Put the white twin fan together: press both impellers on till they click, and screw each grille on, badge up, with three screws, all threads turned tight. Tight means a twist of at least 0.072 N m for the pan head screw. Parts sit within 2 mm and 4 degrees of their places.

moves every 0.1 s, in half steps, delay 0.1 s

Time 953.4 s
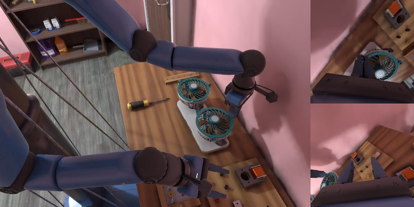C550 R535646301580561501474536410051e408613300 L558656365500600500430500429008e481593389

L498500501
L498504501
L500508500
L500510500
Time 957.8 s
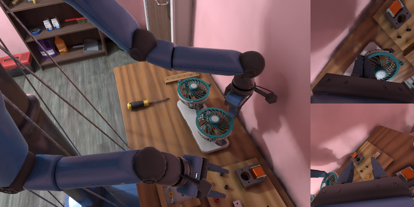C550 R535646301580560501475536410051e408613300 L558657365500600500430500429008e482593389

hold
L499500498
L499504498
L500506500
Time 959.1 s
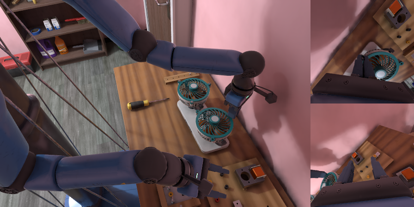C550 R535646301580561501475536410051e408613300 L557657365500600500430500429008e481593389

L499506498
L499506498
L498506501
hold
hold
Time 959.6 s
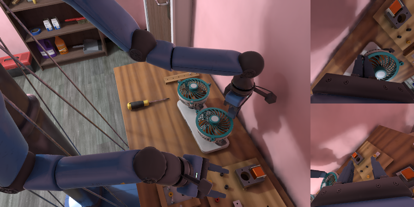C550 R535646301580560501475536410051e408613300 L557657365500600500430500429008e481593389

L498502501
L498498501
L501496502
L503496505
hold
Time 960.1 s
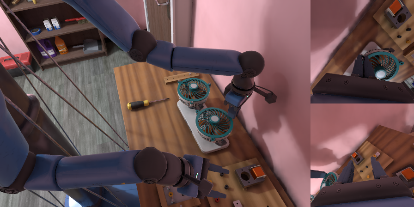C550 R535646301580561501475536410051e408613300 L558657365500600500430500429008e481593389

hold
L500502500
L500504500
L500506500
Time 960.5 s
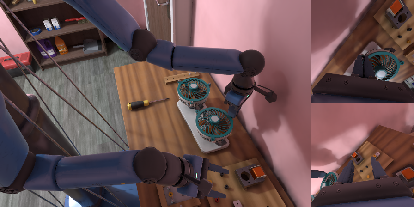C550 R535646301580560501475536410051e408613300 L558657366500600500430500429008e481593389

L500504500
L500502500
hold
hold
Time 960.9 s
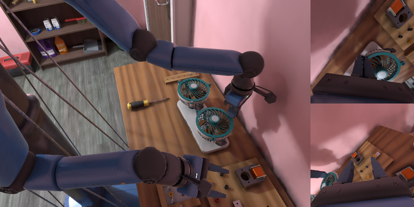C550 R535646301580560501475536410051e408613300 L558658366500600500430500429008e482593389

L500500500500550500500
L501500502500600500500
L500500500500614500500
L500500500500616500500
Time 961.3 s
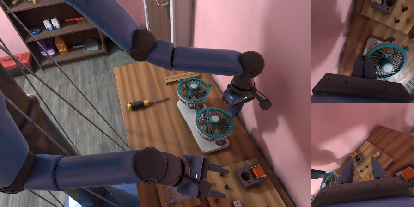C550 R535646301580561501475536410051e408613300 L558658366500600500402500480008e481593389

L500500500498616501500
L500500500498616501500
L500500500500618500500
L500500500500618500500
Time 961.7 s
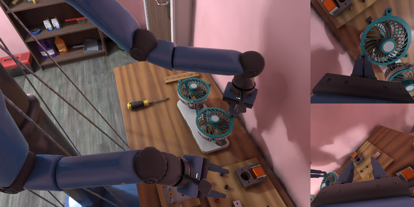C550 R535646301580561501475536410051e408613300 L558658366500600500423500564008e482593389

L500500500500616500500
L500500500500616500500
L500500500500618500500
L500500500500618500500
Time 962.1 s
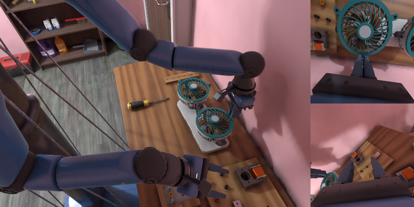C550 R535646300580560501475536410051e408613300 L558658366500600500502500600008e482593389

L498500501500616500500
L498500501500616500500
L498500501500618500500
L498500501500618500500
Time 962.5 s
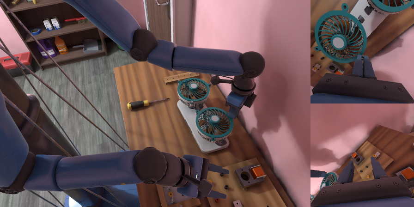C550 R535646300580561501475536410051e408613300 L558658366500600500579500561008e482593389

L498500501500616500500
L498500501500616500500
L498500501500618500500
L499500503500610500512
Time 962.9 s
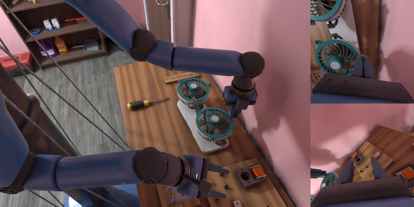C550 R535646300580560501475536410051e408613300 L558658365500600500597500476008e482593389

L499500503500568500500
hold
hold
L500500500500500500500
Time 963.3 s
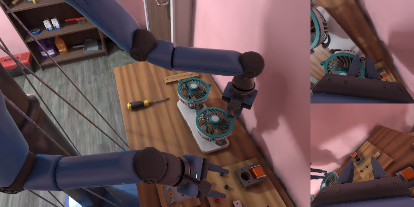C550 R535646301580561501475536410051e408613300 L558658366500600500586500449020e482593389

hold
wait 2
L500496500
L500494500
L499486503500498500500
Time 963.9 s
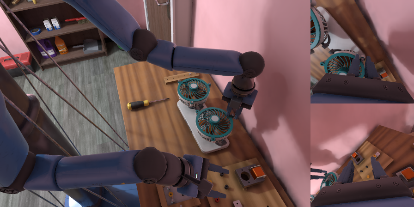C550 R535646301580560501475536410051e408613300 L558658366500600500586500449020e482593389

L496476508500494500500
L492470520499484498500
L488468535500474500500
L484470555500458500500
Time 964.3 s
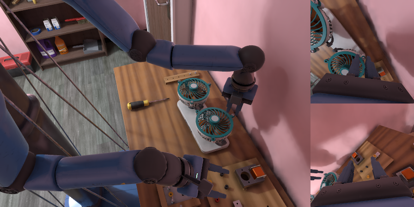C550 R535646300580561501475536410051e408613300 L557652369500600500590500456020e479596391

L477478573500444500500
L472488587501434502500
L469494596501428502500
L467498600500424500500
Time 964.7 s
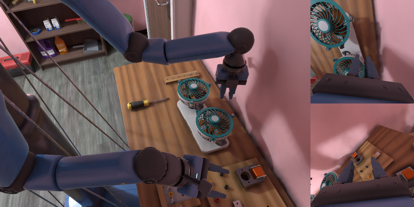C550 R535646301580560501475536410051e408613300 L551648386500600500600500500020e472602400

L465500601500422500500
L468500602501422502500
L468502602501422502500
L467510597500424500500
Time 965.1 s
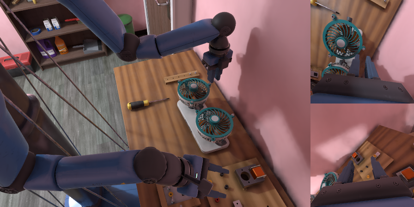C550 R535646301580560501475536410051e408613300 L544648409500600500583500556020e465607409

L469518593500428500500
L472530587501434502500
L475544580501438502500
L476562575500442500500
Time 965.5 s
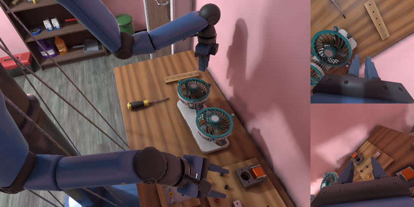C550 R535646301580560501475536410051e408613300 L537653429500600500542500591020e460609415

L478572568502448499500
L478576563502452499500
L481576561500454500500
L483570553500458500500
